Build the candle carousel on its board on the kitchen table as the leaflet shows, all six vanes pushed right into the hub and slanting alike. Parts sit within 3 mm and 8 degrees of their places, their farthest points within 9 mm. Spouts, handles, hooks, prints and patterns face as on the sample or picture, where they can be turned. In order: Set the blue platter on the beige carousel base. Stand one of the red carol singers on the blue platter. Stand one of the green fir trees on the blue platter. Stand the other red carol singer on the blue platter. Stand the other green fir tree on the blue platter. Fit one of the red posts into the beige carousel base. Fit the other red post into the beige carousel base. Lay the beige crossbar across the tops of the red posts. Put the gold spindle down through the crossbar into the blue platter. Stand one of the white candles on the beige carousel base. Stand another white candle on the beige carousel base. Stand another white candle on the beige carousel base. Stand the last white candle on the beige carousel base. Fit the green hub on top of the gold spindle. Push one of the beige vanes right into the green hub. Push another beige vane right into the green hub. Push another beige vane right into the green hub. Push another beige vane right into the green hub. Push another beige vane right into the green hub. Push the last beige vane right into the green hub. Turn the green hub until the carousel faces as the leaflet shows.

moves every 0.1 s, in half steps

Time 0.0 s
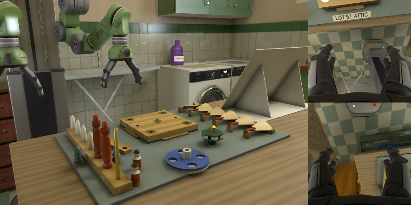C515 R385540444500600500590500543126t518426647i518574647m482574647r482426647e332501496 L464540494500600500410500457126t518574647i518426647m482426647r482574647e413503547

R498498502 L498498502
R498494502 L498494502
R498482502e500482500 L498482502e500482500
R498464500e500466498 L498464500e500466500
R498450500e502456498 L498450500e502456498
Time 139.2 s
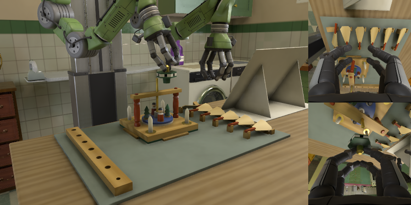C515 R508515442538590480546500589012t519488646i518515646m482507643r482495643e429502486 L552531473494600496555500416038t518527647i518473647m482473647r482527647e508492532

R457462540502484502500t500508497i501488496m500497499r500503499
R478498520502490500500t499507497i501489496m500498499r500502499
R493516507i501489497m500499500r500501500
Rt500504499i501493498m500502501r500498501
Rt500503499i501495498m500503501r500496501
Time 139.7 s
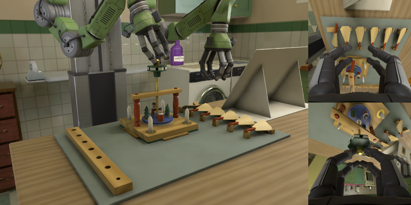C515 R503513448539590484538500592013t518487647i518516647m482508644r482494644e424502489 L552531473494600496555500416038t518527647i518473647m482473647r482527647e508492532

Ri501494498r500497501
Ri501494498
Ri501494498
R496500502
R498504500500492502500
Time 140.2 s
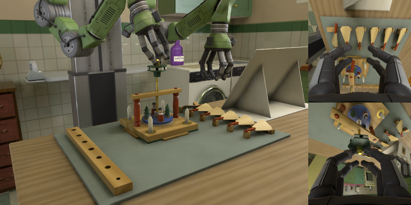C515 R503513448539591484538500592014t518487647i518516647m482510645r482491645e424502489 L552531473494600496555500416038t518527647i518473647m482473647r482527647e508492532

R498506500500486502500
R498508500500490500500
R498512502
R498516502
R496518502
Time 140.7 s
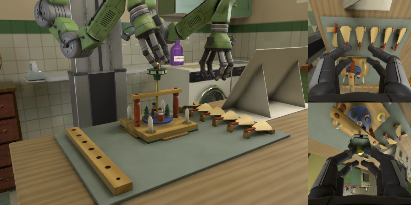C515 R503516448540591487532500595014t518487647i518516647m482510645r482491645e424503489 L552531473494600496555500416038t518527647i518473647m482473647r482527647e508492532

R496520502
R498516500
hold
R498500500
Rt500505498i501493498m500499500r500501500
Rt500506498i501492497m500498499r500502499
Ri501490497m500497499r500503499
Rt500507497i501490496m500497498r500504498
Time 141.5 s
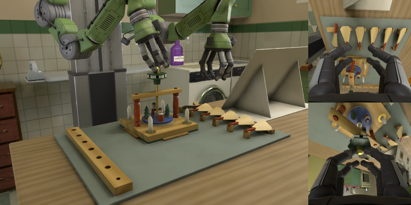C515 R502519448540591487532500595013t518487647i518516646m482508644r482493644e422504490 L552531473494600496555500416038t518527647i518473647m482473647r482527647e508492532

Rt500490500i500510500m500506503r500493503
Rt500482499i500511499
Rt500483498e498490500
R498498502t500483497i500512499
Rt500491500i500514500m500501500r500499500
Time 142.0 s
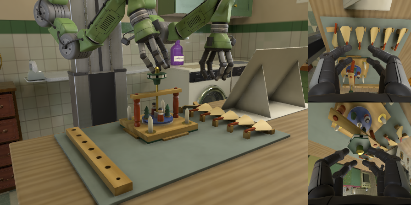C515 R502519448540591487532500595047t518466644i518529645m482514647r482486647e422504490 L552531473494600496555500416038t518527647i518473647m482473647r482527647e508492532

Rt500499502i500507501
Rt500504502i500501501
Rt500505501i500497501
hold
hold
Ri500499500
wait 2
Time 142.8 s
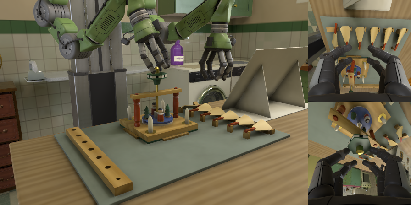C515 R502519448540591487532500595047t518469646i518532647m482515647r482486647e422504490 L552531473494600496555500416038t518527647i518473647m482473647r482527647e508492532

R498486500 L496510500500502498500t500501500i500499500m500499500r500501500
R496472500500498500500 L494528499502502496500
R490462497500484502500e506494495 L491552495505500491500e490524501
R481464492503470506500 L487574493507500489500
R475482488503458510500 L485590493507502489500
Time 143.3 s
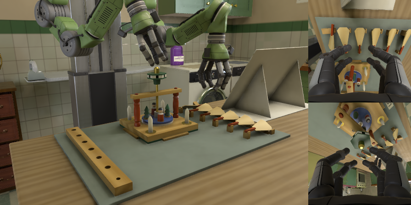C515 R500512447539592492521500598047t518469646i518532647m482515647r482486647e424500487 L551542472499600500554501416039t518528647i518473647m482473647r482527647e506498532

R469506487501450510500 L487592493507502487500
R466518485499446510500 L489582495505500489500
R467518487499444510500 L494564499
R469518489497446510500 L496546500500500498500
R469520489495448511500 L498532502
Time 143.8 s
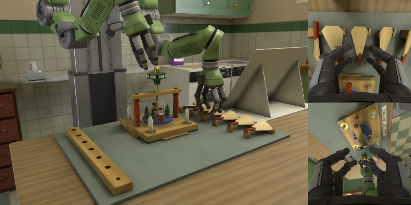C515 R493516444531595508476500597047t518469646i518532647m482515647r482486647e424493484 L549562471505600505554501416040t518528647i518472647m482472647r482528647e504505533

R473532490495452509500 L498516502
R477544490497460506500e494486501 Le500504500
R486544495498478504500
R494532501
R498518502498500500500 L498500502
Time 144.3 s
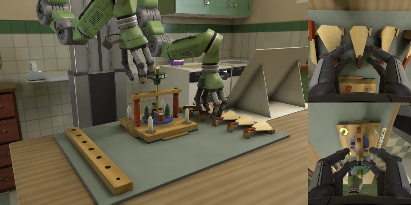C515 R487526441521597514446499584047t518469646i518532647m482515647r482486647e422491484 L549565470506600504554501416040t518528647i518472647m482472647r482528647e504506533

hold
hold
hold
Lm500510500r500490500
Lm500516497r500484497
Lm500516497r500484497
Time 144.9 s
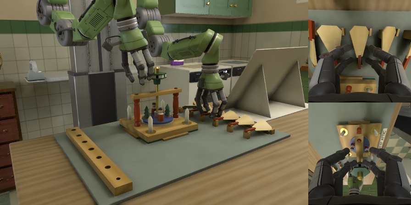C515 R487527441521597514446500584047t518469646i518532647m482515647r482486647e422492485 L549565470506600504554501416040t518528647i518472647m482480646r482520646e504506533

Lm500516496r500484496
Lm500514496r500486496
Lm500514495r500486495
Lm500515494r500485494
Lm500515493r500485493
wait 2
L498486502
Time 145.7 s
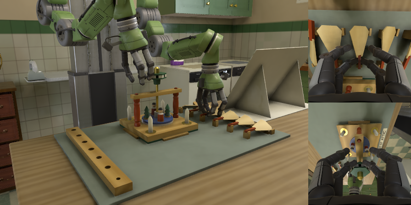C515 R487527441521597514446500584047t518469646i518532647m482515647r482486647e422492485 L549565470506600504554501416039t518528647i518472647m482491645r482509645e504506533

L498472502
L492450501
L482428502
L464416503
L448414503500498500500
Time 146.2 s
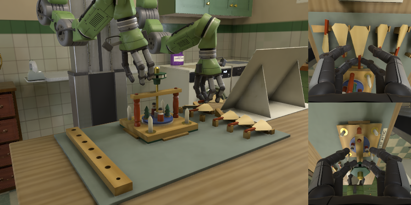C515 R487527441521597514446500584047t518469646i518532647m482515647r482486647e422492485 L545550471506600504554500416040t518528647i518472647m482491645r482509645e502502534

L440416499
L433418496500500500500
L430426486500500500500
L427436474500500500500
L429454466
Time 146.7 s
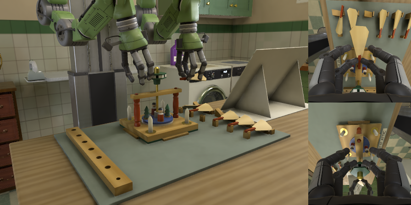C515 R487527441521597514446500584047t518469646i518532647m482515647r482486647e422492484 L527529467507600503554498416040t518528647i518472647m482491645r482509645e498491534

L434472464
L451486470
L468496483
L485498493
L496498500
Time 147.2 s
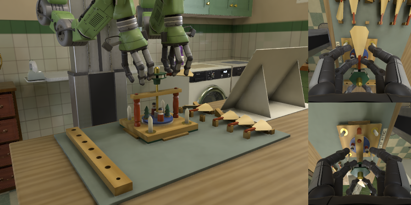C515 R487527441521597514446500584047t518469646i518532647m482515647r482486647e422492484 L516525460507600503554499416040t518528647i518472647m482491645r482509645e496486530

hold
hold
hold
hold
R500498502 L494498499502500500500
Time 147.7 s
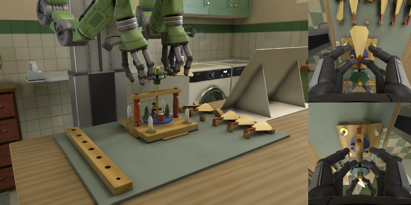C515 R487527441521597514446500584047t518469646i518532647m482515647r482486647e422492485 L516525460507600503554499416040t518528647i518472647m482491645r482509645e496486530

R502498504500498498500 L488498495504500498500
R504500504 L485498493
R502500504500500500500 L487498493
R502498504 L487498491500500500500
R503498506 L485500491
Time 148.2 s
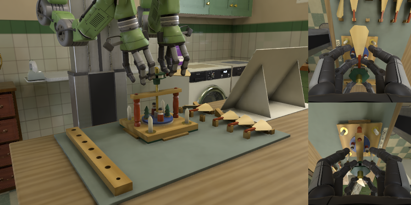C515 R488527442522597514446500584047t518469646i518532647m482515647r482486647e423492484 L513525458508600505554500416040t518528647i518472647m482491645r482509645e496485528

R505498506 L483500491
Rr500499500 L483498491
L487498493
hold
R500498504 L496500502
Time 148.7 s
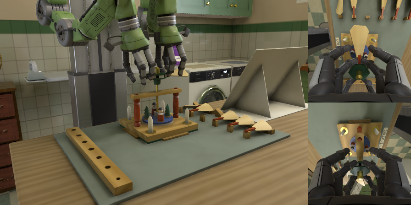C515 R488527442522597514446500584047t518469646i518532647m482515647r482485647e423492484 L511525456508600505554500416040t518528647i518472647m482491645r482509645e495485526

R498498502 L500500504
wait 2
Rr500501500
hold
R498498502 Lm500511495r500489495
R496498502 Lm500504499r500496499
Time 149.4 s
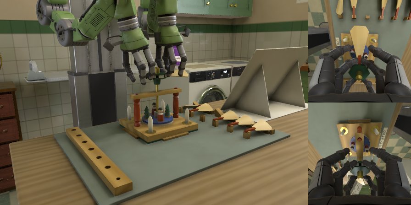C515 R488527442522597514445500584047t518469646i518532647m482515647r482486647e423492484 L511525457508600505554500416040t518528647i518472647m482491645r482509645e495485527

R496498500 L500498504m500499500r500501500
R498492500 Lt500502500i500498500m500499500r500501500
R498482500 Lt500503500i500497500m500498500r500502500
R498470500 Lt500504500i500496500m500498500r500502500
R496462500 L500500502500502500500m500497500r500503500
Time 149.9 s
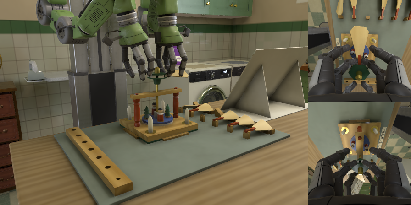C515 R488522441522597514445500584047t518469646i518532647m482515647r482486647e423490484 L511525457508600505554500416046t518531647i518469647m482488645r482512645e495485527

R496466502r500499500 L504498500495508507500t500501500i500499500m500494500r500506500
R498478502 L508496497489514517500t500498500i500502500m500487501r500513501
R500488502 L514494495485524530500t500496500i500503500m500487501r500513501
L519492490483536536500
L518490480490548527500
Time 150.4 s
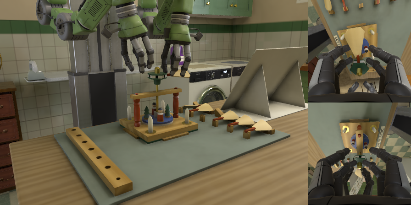C515 R487518441522597514445500584047t518469646i518532647m482515647r482485647e423486483 L514524454486599495533500406041t518528647i518471647m482474646r482526646e499486528

L516490472497558510500
R498500500 L507494465498564502500
R496500500 L499498464500564500500
L493498465500564498500
L489496467498564498500
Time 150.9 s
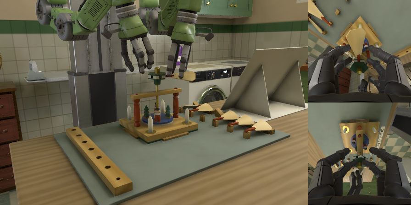C515 R487518441522597514445500584047t518469646i518532647m482515647r482485647e423486483 L515523445483598505473501404041t518528647i518471647m482473646r482527646e503482514

L489490471495556494500
L492484479493544489500
L502472502492512479500
L514464525489478473500
L519476551494454478500
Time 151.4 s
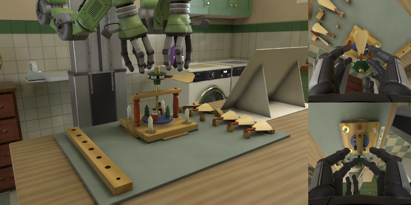C515 R487518441522597514445500584047t518469646i518532647m482515647r482485647e423486484 L516517444500600501462501408041t518528647i518471647m482473646r482527646e500482513

L522496570503442488500
L529518578507438493500m500499501
L535536577510440497500r500501501
L539556571508448497500
L540568565506456497500
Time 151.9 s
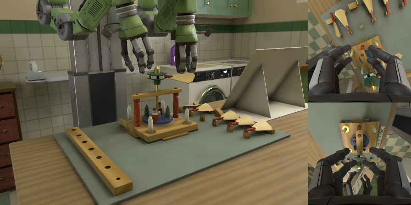C515 R487518441522597514445500584047t518469646i518532647m482515647r482485647e423486483 L525526464503600508514507401041t518528647i518472647m482472647r482528647e499484528

L541574558506462499500
L541578556506464499500
L541578554506466497500
L541578553506468497500
L536576547504474500500
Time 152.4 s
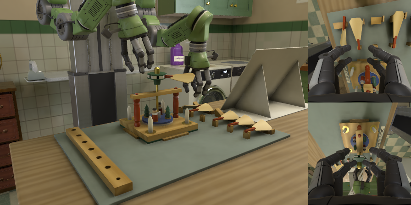C515 R487518441522597514445500584047t518469646i518532647m482515647r482485647e423486483 L536546477500599513543512410041t518528647i518472647m482472647r482528647e500496536

L530572539502478500500
L518566526502484498500
L509558515502492498500
L503544508
L500528502
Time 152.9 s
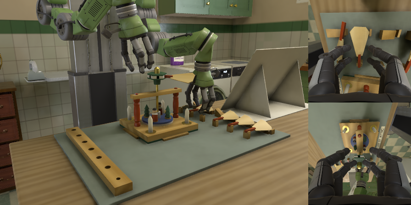C515 R487518441522597514445500584047t518469646i518532647m482515647r482485647e423486483 L541564484498599515553514417041t518528647i518472647m482472647r482528647e500502539

L498514502
hold
hold
hold
Lm500511501r500489501
Lm500516497r500484497
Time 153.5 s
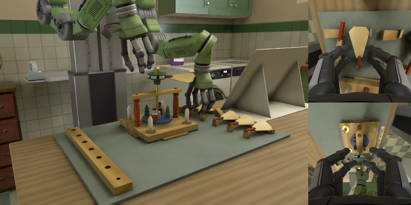C515 R487518441522597514445500584047t518469646i518532647m482515647r482485647e423486483 L541565484498599515553513417041t518528647i518472647m482474647r482526647e500503539

Lm500517496r500483496
Lm500517494r500483494
Lm500515496r500485496
Lm500514496r500487496
Lm500515494r500485494
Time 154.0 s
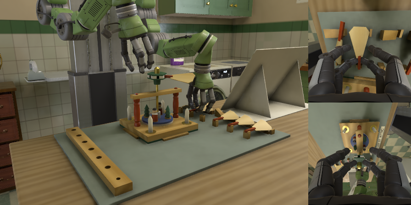C515 R487518441522597514445500584047t518469646i518532647m482515647r482485647e423486483 L541565484498599515553513416041t518528647i518472647m482490645r482509645e500503539

hold
Lm500515493
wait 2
R498506500 L498488500
R498516500 L498474500
R500528498 L496450496500498500500
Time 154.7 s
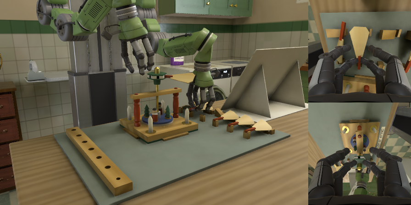C515 R487520441522597514445500584047t518469646i518532647m482515647r482485647e423487483 L540562484498599515553513416041t518528647i518472647m482490645r482509645e500502539

R500536496 L491428491
R500530498 L480416476500496500500
R500520502 L471414465500496500500
R498510502 L464414457500496500500
R498502502 L458416454500494500500
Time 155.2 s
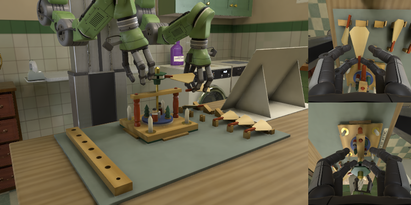C515 R488527440522597514445500584047t518469646i518532647m482515647r482485647e423492484 L535541476499599514556513418041t518528647i518472647m482490645r482509645e500491535

L449424452
L441436451500498500500
L438454453
L440472459
L455486470
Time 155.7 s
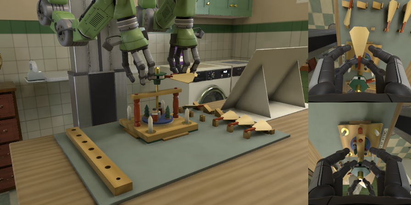C515 R488527440522597514445500584047t518469646i518532647m482515647r482485647e423492484 L520526463499599515558512419041t518528647i518472647m482490645r482509645e499478527

L470496483
L485498493
hold
hold
hold
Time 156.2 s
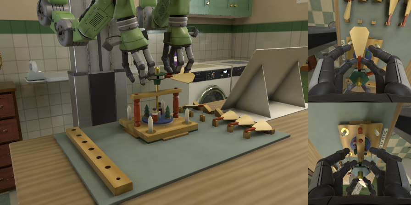C515 R488527440522597514445500584047t518469646i518532647m482515647r482485647e423492484 L516525460499599515558513419041t518528647i518472647m482490645r482509645e498477525

hold
hold
L500500502
L502500502
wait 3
R500500504 L492498499495500494500
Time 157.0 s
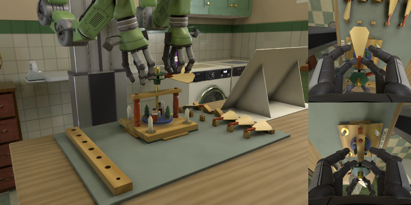C515 R488527440522597514445500584047t518469646i518532647m482515647r482485647e423492484 L516525460499599514558513419041t518528647i518472647m482490645r482509645e498478525

R504500504 L488496495491500491500
R504498504 L486498495
R503498506 L488498495498500498500
R501498506 L487498491500502500500
R501498508 L485500489500504500500
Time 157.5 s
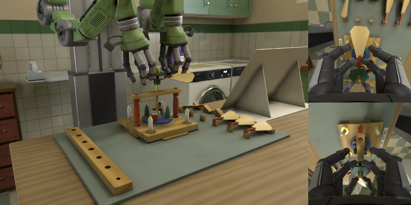C515 R488527441521597514445500584047t518469646i518532647m482515647r482485647e423492484 L514525458503599511558507419041t518528647i518472647m482490645r482509645e497479526

R503498510r500501500 L481500490498506500500
L481500492498506502500
R503498508 L485500493
R503498508
R501498506r500502500 L496498500
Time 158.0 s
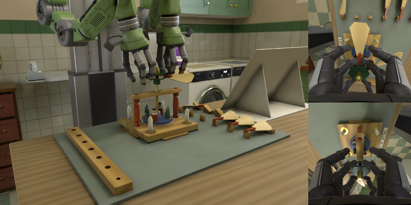C515 R488527442521597513446500584047t518469646i518532647m482515647r482485647e423492484 L511525457504599511555507417041t518528647i518472647m482490645r482509645e496479524

R498498504 L498498502
R498498502
Rr500500499
hold
Rm500499500r500499499
Lm500511495r500489495
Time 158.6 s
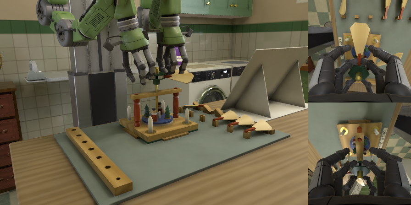C515 R488527442522597514445500584047t518469646i518532647m482515647r482485646e423492484 L511525457503599510555507417041t518528647i518472647m482490645r482509645e496480525

L500498502m500504499r500496499
R500498504r500500501 Lt500501500i500499500m500499500r500501500
Lt500502500i500498500m500499500r500501500
Lt500503500i500497500m500499500r500502500
Rm500501500r500501500 Lt500503500i500497500m500498500r500502500
R498500502r500502500 L500498504t500503500i500497500m500497500r500503500
